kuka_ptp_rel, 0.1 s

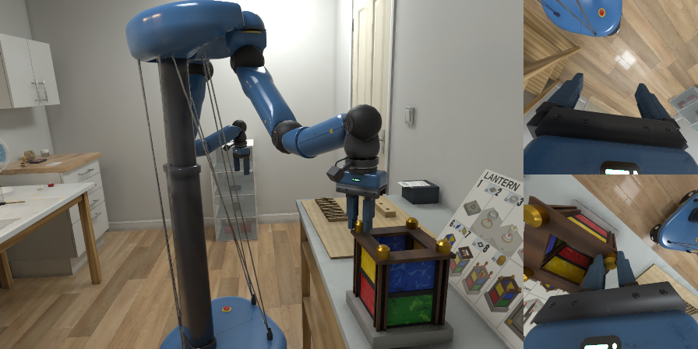R joints 96 45 63 0 -108 -115, 14 -806 209, 0 0 -100, -33 95 0, 24. L joints 9 -25 134 0 -109 -9, 271 244 102, 0 0 -100, 0 100 0, 94. Torso joints 787. Base. Camera -539 -1325 512, 49 84 -24, 85 -52 -5

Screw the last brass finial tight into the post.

R: PTP_REL {A1 -0.08, A2 -0.05, A3 0.08, A4 -0.22, A5 0.04, A6 11.86}
R: GRIP(0.2)
